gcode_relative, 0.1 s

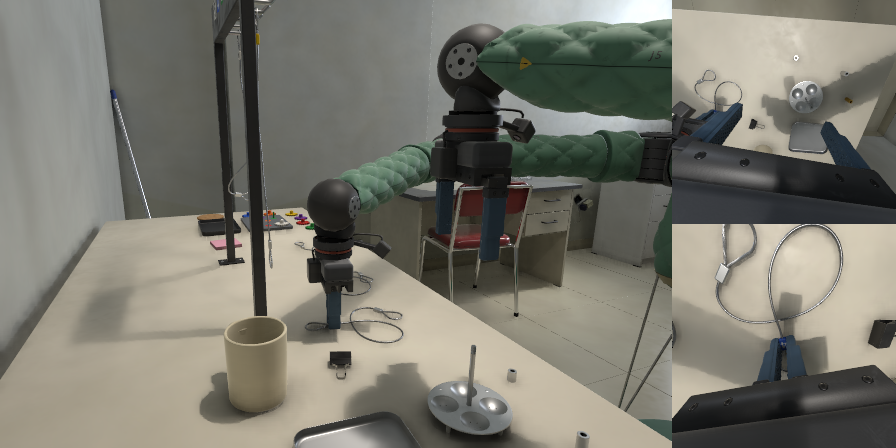R 983 7 12, 0 0 -100, 1 100 0, 9. L 849 204 211, 0 0 -100, 0 100 0, 110. Camera 1112 688 351, -19 -96 -23, -98 19 0

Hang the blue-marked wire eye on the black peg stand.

T1 G91 G1 X0.1 Y-1.0 Z12.8 A0.0 B0.0 C0.0 S0.0
T2 G91 G1 X0.6 Y0.1 Z-0.5
